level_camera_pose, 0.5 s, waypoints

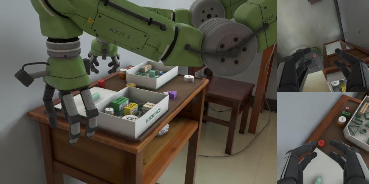R -128 307 1016, -12 84 54, 99 7 12, 33, tips 18 -25 147, 18 25 147, -18 25 147, -18 -25 147. L -133 276 494, 0 100 0, -65 0 76, 64, tips 18 40 147, 18 -40 147, -18 -40 146, -18 40 146. Base. Camera 405, 1 37 93, 100 -2 0
R468577504488584554599507512033t500500500i500500500m500500500r500500500 L467569373500600500435500576064t500500500i500500500m500500500r500500500 B500500500

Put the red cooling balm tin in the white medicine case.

R464584514488577563598500518033m500499500
